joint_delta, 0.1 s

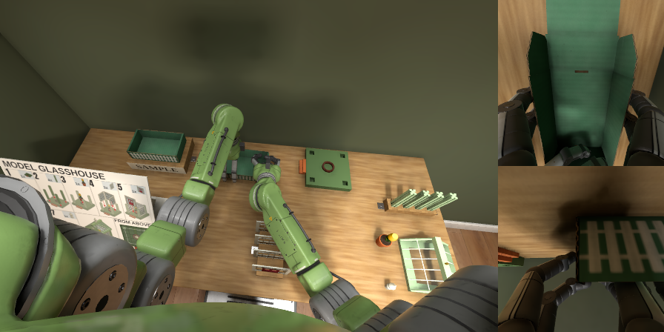R joints -36 -9 13 87 126 57 124, 553 3 817, 83 2 -56, -3 100 0, 6, tips 18 -13 147, 18 10 145, -18 29 147, -18 7 133. L joints -8 2 40 56 42 -122 -129, 530 134 808, 0 0 -100, 100 1 0, 122, tips 19 69 146, 18 -69 147, -18 -69 146, -18 69 146. Torso joints 732. Base. Head 8 60. Camera 97 10 1562, 49 7 -87, 14 -99 0

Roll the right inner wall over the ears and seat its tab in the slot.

R502502496494503498500496t500499500i500497498m500500500r500495505 L500502499499500500500499i500501500m500500500r500500500 B500500500 E500499
